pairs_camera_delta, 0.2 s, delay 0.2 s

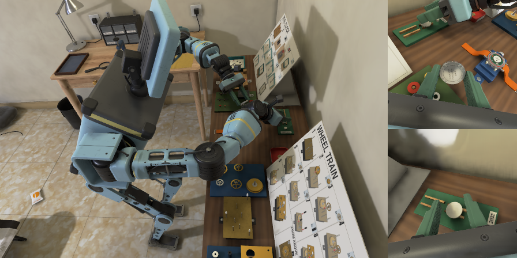R 396 -56 1165, 80 8 60, 43 63 -65, 39. L 226 -130 1237, 49 86 -11, -85 45 -27, 42. Base. Camera 1747, -13 -69 -71

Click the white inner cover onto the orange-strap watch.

R: position x=+2 y=+8 z=+11 grip=+1 | L: position x=+0 y=+0 z=+0 grip=-10 | base forward=+0 left=+0 turn_left=+0.0
